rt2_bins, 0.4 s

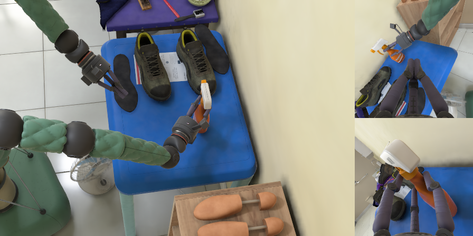R 812 -318 848, 86 51 -5, 51 -86 -10, 49. L 561 -212 958, 40 -79 -47, -89 -45 0, 2. Camera 255 -935 2207, 29 39 -87, 86 -50 6

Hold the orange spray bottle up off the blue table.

0 128 128 129 128 128 128 164 128 128 128 128 128 128 255
